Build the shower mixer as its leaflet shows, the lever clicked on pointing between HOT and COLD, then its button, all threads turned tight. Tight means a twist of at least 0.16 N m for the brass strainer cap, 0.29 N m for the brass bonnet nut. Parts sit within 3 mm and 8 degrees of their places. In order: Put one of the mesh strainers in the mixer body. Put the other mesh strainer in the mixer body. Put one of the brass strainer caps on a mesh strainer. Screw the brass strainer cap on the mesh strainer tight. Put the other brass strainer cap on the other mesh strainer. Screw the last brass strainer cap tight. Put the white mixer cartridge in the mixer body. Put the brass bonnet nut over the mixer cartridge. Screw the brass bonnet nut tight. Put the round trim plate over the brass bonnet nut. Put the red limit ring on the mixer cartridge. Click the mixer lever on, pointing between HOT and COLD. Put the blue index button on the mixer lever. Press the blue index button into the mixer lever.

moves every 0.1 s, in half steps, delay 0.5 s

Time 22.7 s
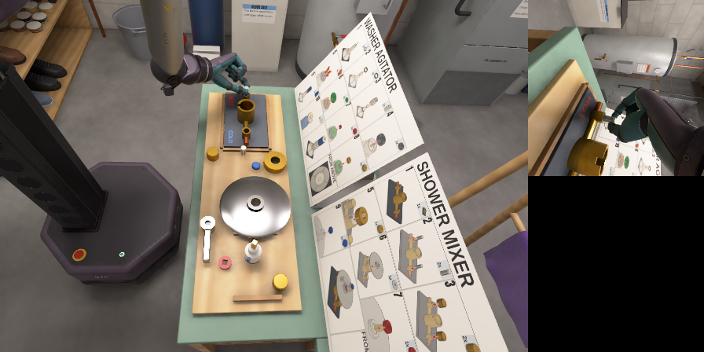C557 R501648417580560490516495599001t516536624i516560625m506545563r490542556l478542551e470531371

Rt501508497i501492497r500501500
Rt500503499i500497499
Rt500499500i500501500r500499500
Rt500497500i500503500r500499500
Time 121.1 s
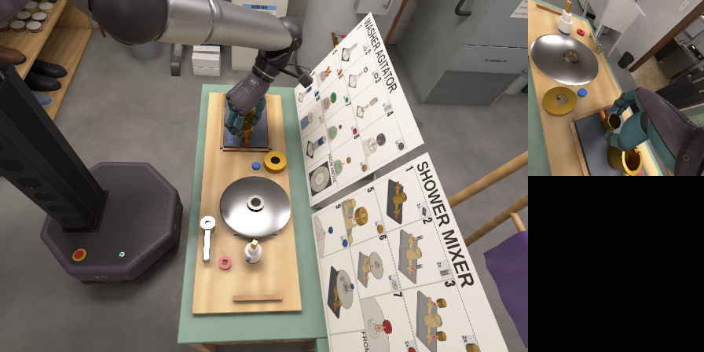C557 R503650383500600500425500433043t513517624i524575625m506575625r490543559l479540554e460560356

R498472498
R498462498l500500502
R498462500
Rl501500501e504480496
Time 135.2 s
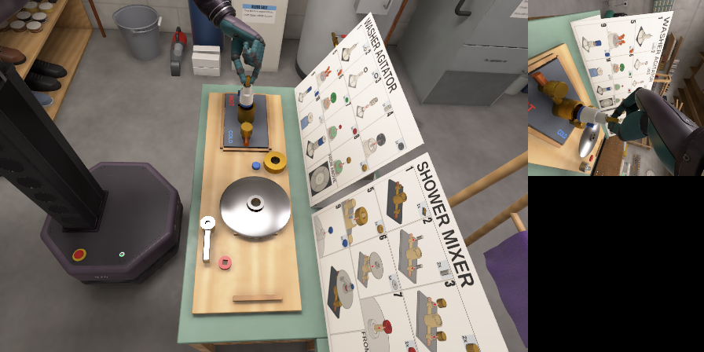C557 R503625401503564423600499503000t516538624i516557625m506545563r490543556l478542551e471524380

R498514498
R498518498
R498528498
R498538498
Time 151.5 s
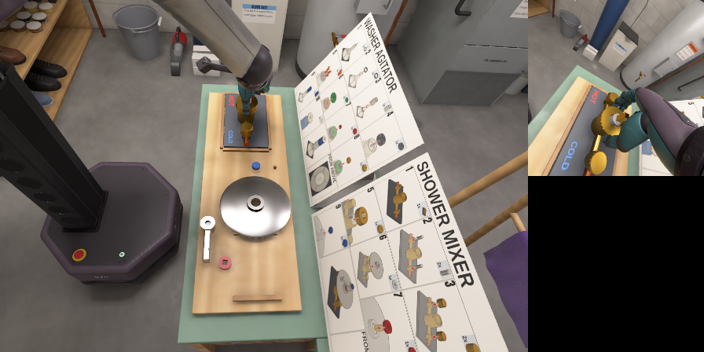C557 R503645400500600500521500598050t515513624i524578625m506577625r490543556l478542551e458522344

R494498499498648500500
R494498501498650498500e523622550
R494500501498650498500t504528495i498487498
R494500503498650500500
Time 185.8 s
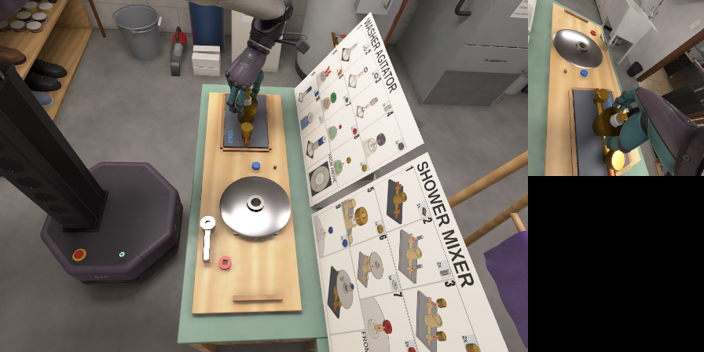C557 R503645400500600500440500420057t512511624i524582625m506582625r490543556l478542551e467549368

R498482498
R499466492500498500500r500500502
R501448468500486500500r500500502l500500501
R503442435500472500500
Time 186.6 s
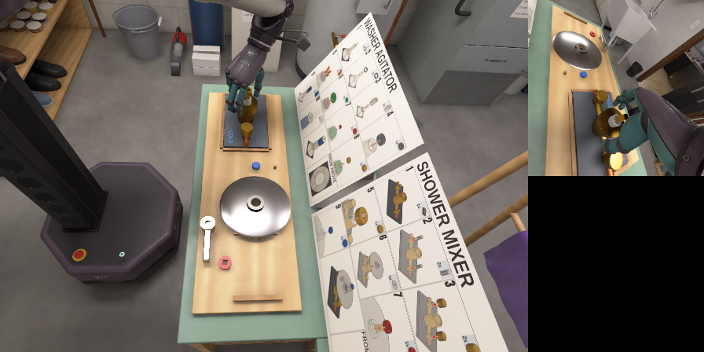C557 R503643400500600500440500420070t515504624i524589625m506589625r490541564l478539558e467548368

R513522354496428502500e457468418
R511530354496428502500e456474420
R511534354496430502500e454480426
R511540356494430503500
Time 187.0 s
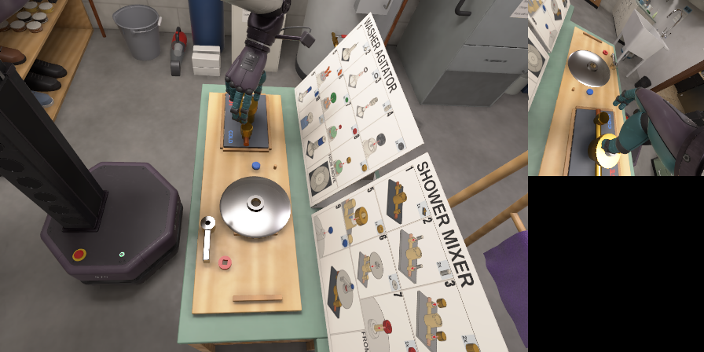C557 R504637385499600499460499408070t515504624i524589625m507589625r490540566l479539559e465539358

R510542360496434500500
R511542368496438500500
R507538391496450500500
R504530419498462498500
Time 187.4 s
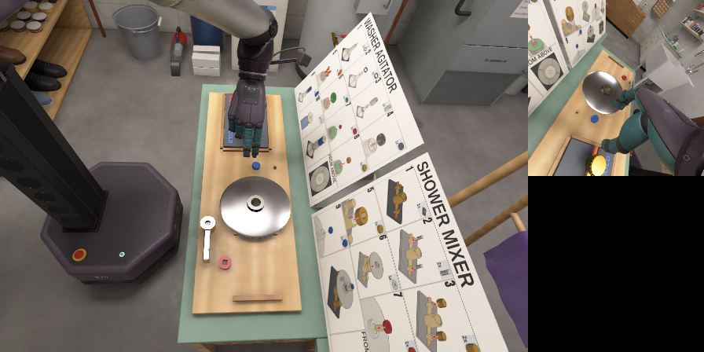C557 R507640363498600497496497400070t515504624i524589625m507589625r490540566l479539559e459534345

R501520452498478498500
R500510476500488498500
hold
hold
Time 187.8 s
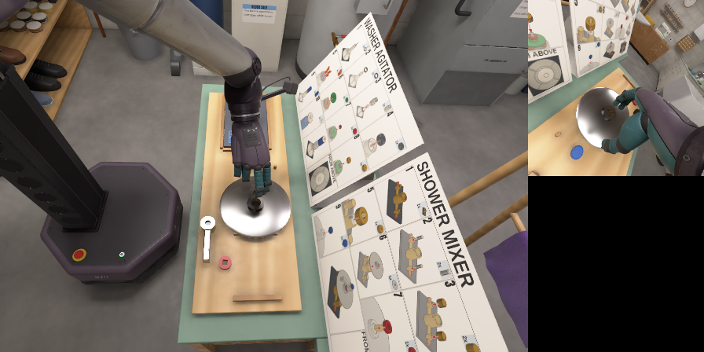C557 R509647341498600494531495405070t515504624i524589625m507589625r490540566l479539559e452531335

hold
hold
hold
hold
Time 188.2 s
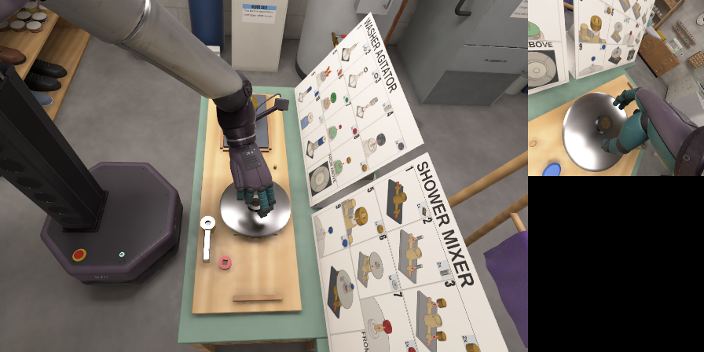C557 R510650333499600494543494410070t515504624i524589625m507589625r490540566l479539559e449531331

R498498502
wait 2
R500512502t500505500i500495500m500495500e502516500
R500524502
R500532502t500505500i500495500m500495500
R498532502t500505500i500495500m500495500
R498530500t500505500i500495500m500495500
R498526500t500501500i500499500m500499500
Rt501508500i499496500m500496500r500500499l500500499
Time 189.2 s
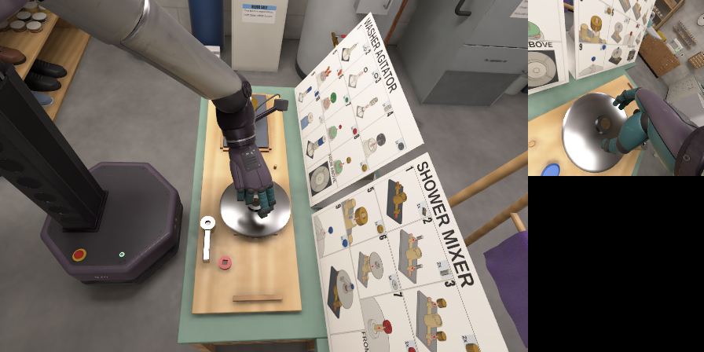C557 R510650333500600494543494410068t515505624i524588625m507588625r490540566l479539559e448531331

R498508500t500502500i500499500m500499500r500501500l500499500
Rt500509499i500495499m500495499r500500499l500500499
Rt500498500i500501500m500501500r500500501l500500501
Rm500501500
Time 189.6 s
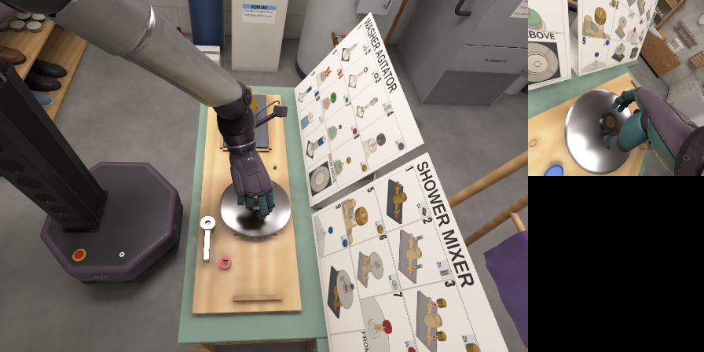C557 R510655333500600494543494410054t515512624i524581625m506581625r490540566l479539559e449536331

hold
Rt500504500i500496500m500496500
hold
Ri500495500m500495500
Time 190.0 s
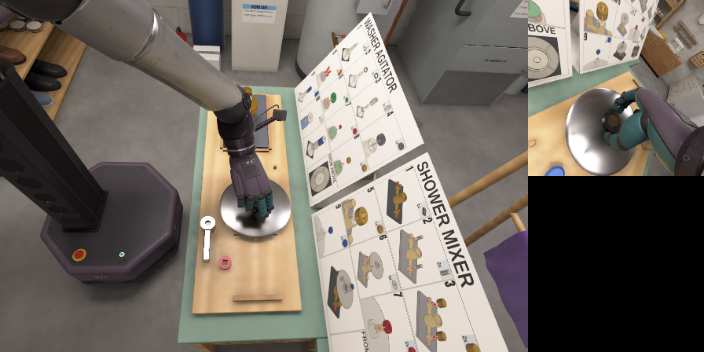C557 R510657333500600493543494410047t515517624i524578625m507579625r490540565l479539559e449537332

Rt500504500i500495500m500496500
Rt500504500m500496500
Rt500499500i500495500m500496500
Ri500495500m500496500
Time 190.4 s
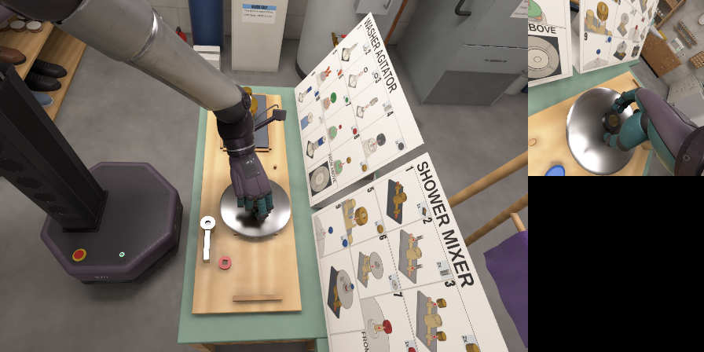C557 R510657333500600493543494410048t515516624i524578625m506579625r490540566l479539560e449537332

R498502502500500500500i500495500m500501500
Ri500494500m500501500
R498502504i500493500
Ri500493499
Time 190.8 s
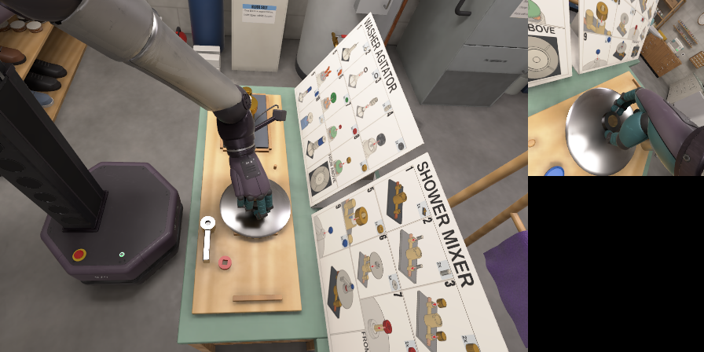C557 R510657333500600493543494410038t515520624i524574625m506572625r490540566l479539560e449537332

Ri500491499
Rt500505500i500495499m500498500
Rt501514498i499492498m500495499r500500498l500500498
Rt501522495i498489497m499491497r500500497
Rt501523494i498487496m499491497r500500497l501500497
Ri498485496m500491497r500500497
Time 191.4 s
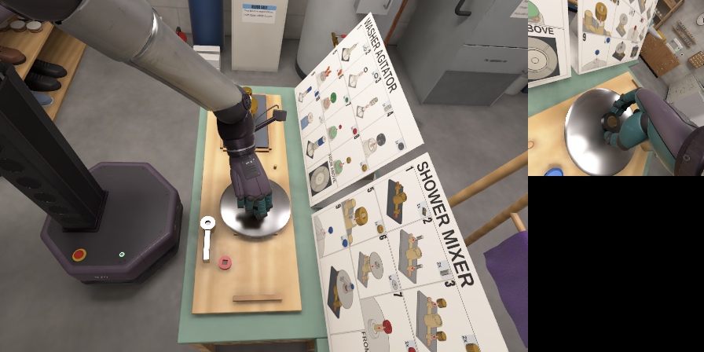C557 R510657332500600493543493410038t515518624i524570626m506572625r490540566l479539560e450537332

Rt502522495r500500497l501501497
Rm500491497r500500497
Rr500500497l500500498
Rr500500497l500500498
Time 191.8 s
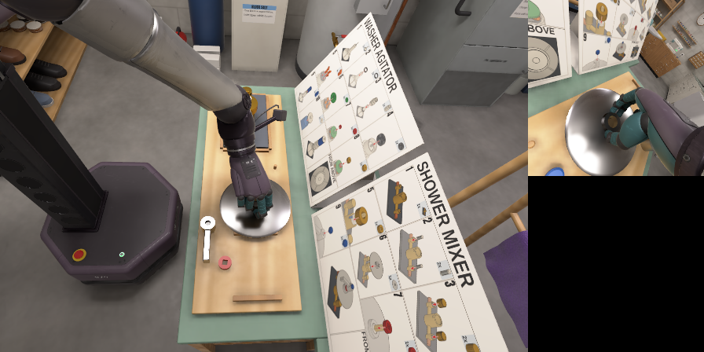C557 R510657333500600493543493410034t515520624i524569626m506569625r490540564l479539558e450538332

hold
Rr500501498l500501498
R496498502
R496482504
R497460508500498500500r499501499l500501499
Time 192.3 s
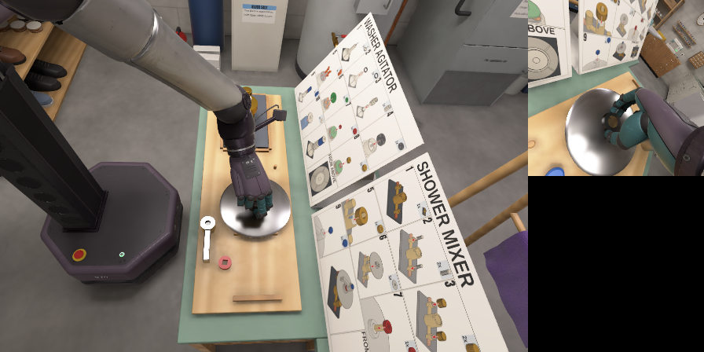C557 R510657333500600493543493410034t515520624i524569626m506569625r490540560l479540555e450538332

R497430528500490500500
R494412555502478500500e491424493
R491404583502466500500r500501499e492418497
R489406604504458500500e492420501
R486410614502452502500e497422510
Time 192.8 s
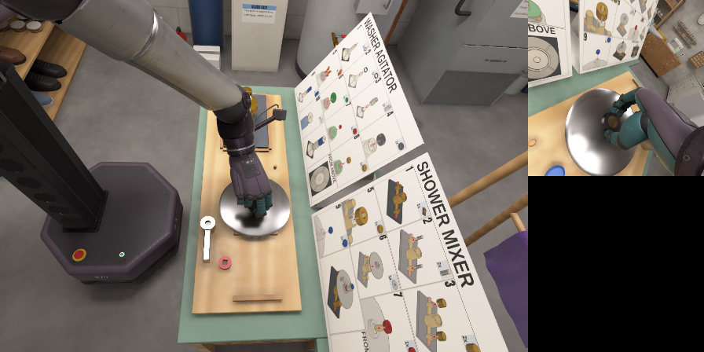C557 R510657333500600493543494410033t515520624i524568626m506569625r491541557l479541552e449537332

R486416622504450502500e500428516
R485422626504448502500e502432522
R485428628504446502500e505440526
R486434632504446502500e507444529
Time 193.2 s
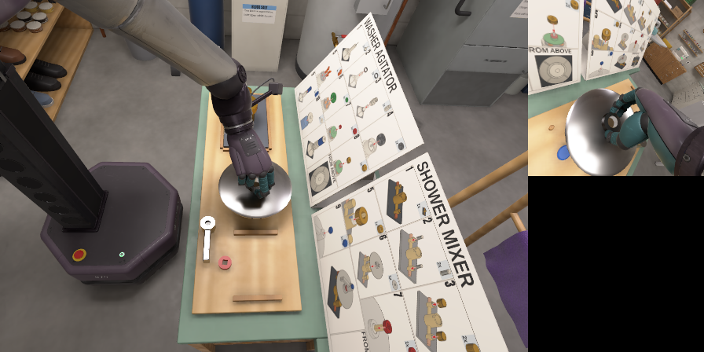C557 R509644341501600494553494415033t515520624i524568626m506569625r490542556l478542551e449527331

R486438634502444502500e509450531
R484446636504444502500
R484456638504446502500
R486478634504448502500e526488542
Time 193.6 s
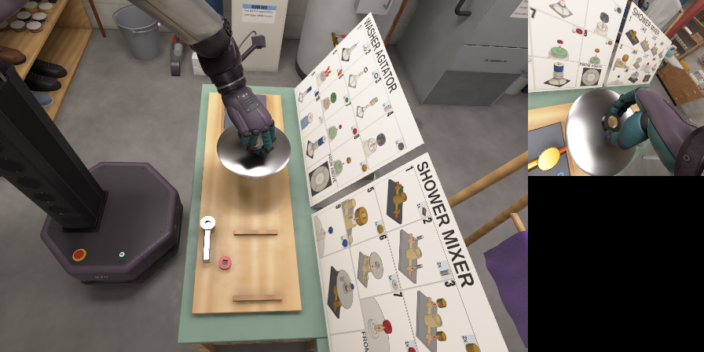C557 R508632360502600496573496432033t515520624i524568626m506569625r490542556l478542551e448516333

R487502624502452502500e532508539
R489524592502464502500
R492534557502476502500
R495530527
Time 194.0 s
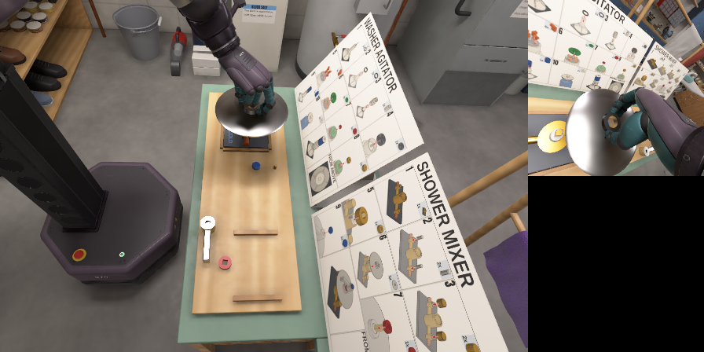C557 R506623380502600498590498456033t515520624i524568626m506569625r490542556l478542551e450508338

R497516510500494500500
hold
hold
hold
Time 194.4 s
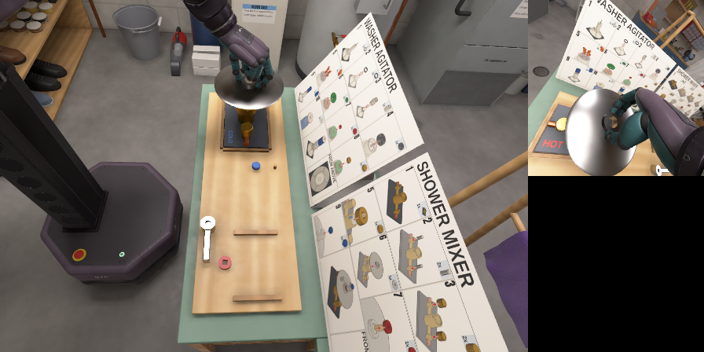C557 R504623398501600499598499479033t515520624i524568626m506569625r490542556l478542551e454507344

hold
hold
R498498498
hold
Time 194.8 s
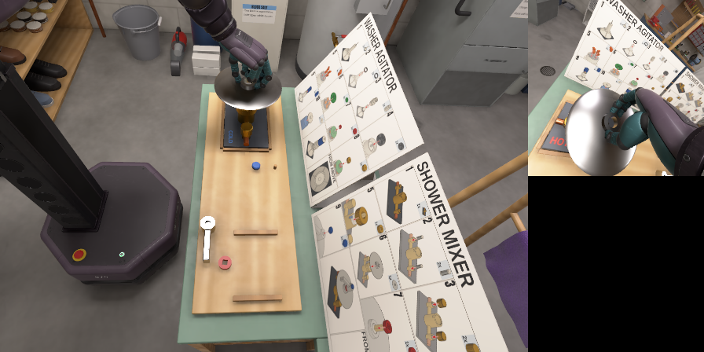C557 R504626400500600499598499482033t515520624i524568626m506569625r490542556l478542551e456511345

hold
R498504496502500500500
R498510496
R498522496
R498532498502500500500
R496540500e508542495
R498542500
R498538500
R498534500
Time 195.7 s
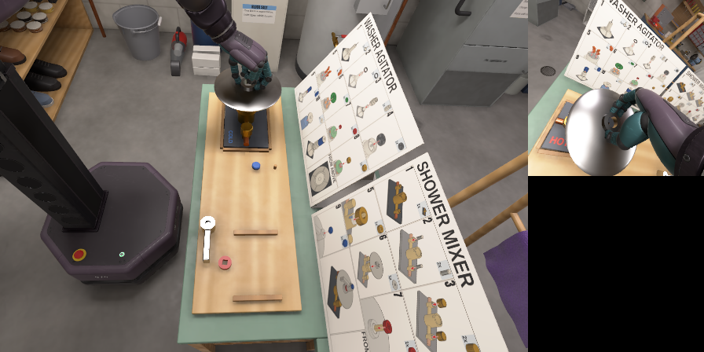C557 R504627400500600500598500482033t515520624i524568626m506569625r490542556l478542551e456511345

R498532500
R498530498
R496522498t503523494r500501499
hold
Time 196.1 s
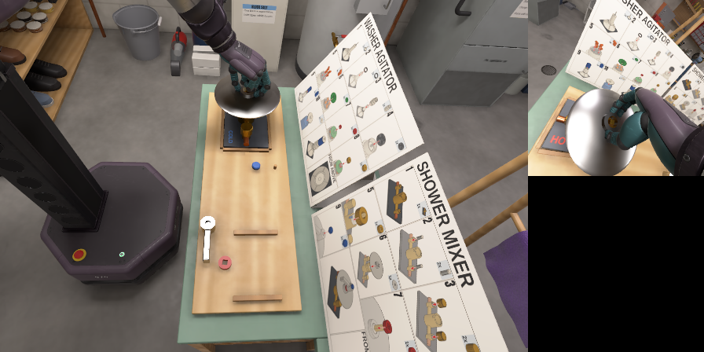C557 R503633400500600501598500482033t515520624i524568626m506569625r490542556l478542551e457516344

hold
R498500500
hold
hold
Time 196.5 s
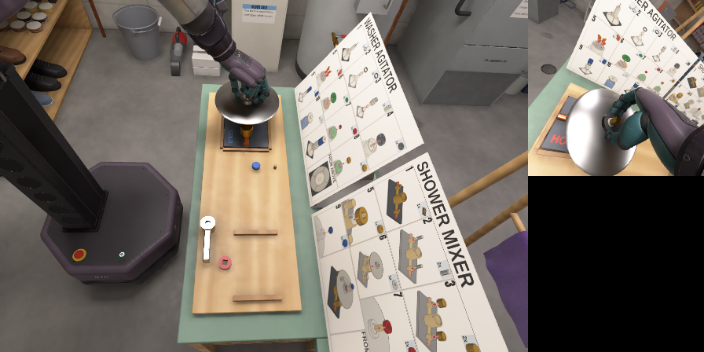C557 R503639400500600501598500482033t515520624i524568626m506569625r490542556l478542551e458521345

Rt502512498i499493498m500496499
Rt500500501i500499500m500499500
Rt500498500i500502500m500502500
Rt500496500i500504500m500504500
R498500500t500492499i500513499m500510500r500499502l500499501
